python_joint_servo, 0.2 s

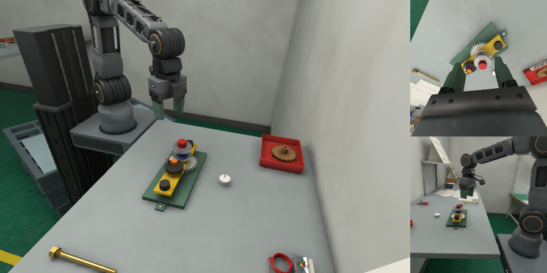R joints 30 0 110 0 70 2, 378 -183 187, 0 0 -100, 52 85 0, 60. Torso joints 479. Base. Camera 621 -750 482, -19 83 -53, 97 25 5
arm.servo_j([0.519, 0.007, 1.913, -0.005, 1.223, 0.029])
arm.gripper.move(0.060)
torso.move(0.479)
base.move(0.000, 0.000, 0.000)

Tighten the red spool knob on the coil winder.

arm.servo_j([0.518, -0.025, 1.926, -0.005, 1.247, 0.031])
